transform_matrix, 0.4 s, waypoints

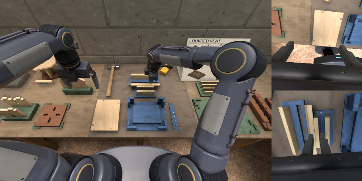R 543 -94 140, 15 -1 -99, -99 0 -15, 15. L 381 232 286, 0 0 -100, 0 -100 0, 110. Base. Head 0 53. Camera 47 1 700, 60 0 -80, 0 -100 0
right matrix: 0.001 -0.988 0.153 0.543 -1.000 -0.001 -0.005 -0.094 0.005 -0.153 -0.988 0.140; gripper: 0.015
left matrix: 1.000 0.000 -0.002 0.381 0.000 -1.000 -0.002 0.232 -0.002 0.002 -1.000 0.286; gripper: 0.110
base: 0.000 0.000 0.000
head: -0.001 0.930

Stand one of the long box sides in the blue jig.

right matrix: -0.002 -0.913 0.408 0.552 -1.000 0.003 0.001 -0.141 -0.002 -0.408 -0.913 0.105; gripper: 0.032
left matrix: 1.000 0.000 -0.002 0.381 0.000 -1.000 -0.002 0.231 -0.002 0.002 -1.000 0.286
